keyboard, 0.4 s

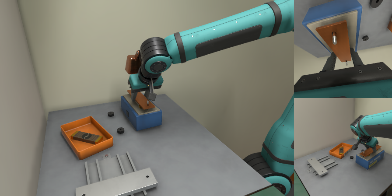R -27 310 689, -24 82 52, -91 0 -41, 44. Camera 402, 0 42 91, 100 0 0

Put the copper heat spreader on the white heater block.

> a1 f1 z27
